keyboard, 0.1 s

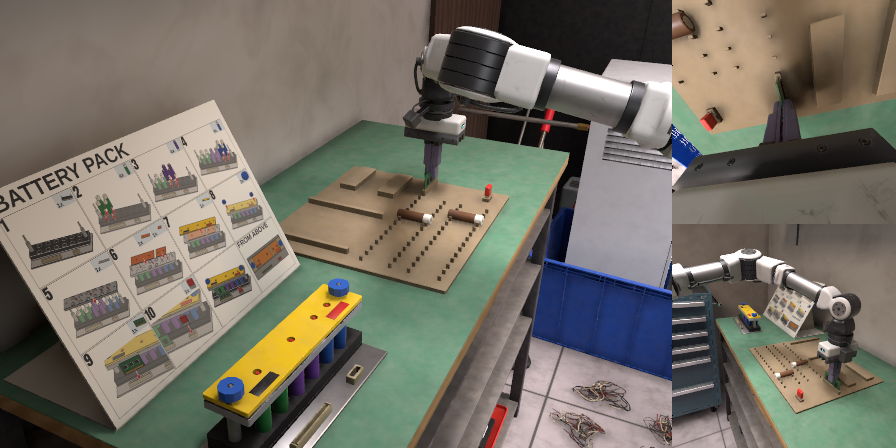R 196 510 1241, 0 100 1, -89 -1 46, 1. Base. Camera 557, 0 45 89, 100 0 0

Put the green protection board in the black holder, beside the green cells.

> r4 x1
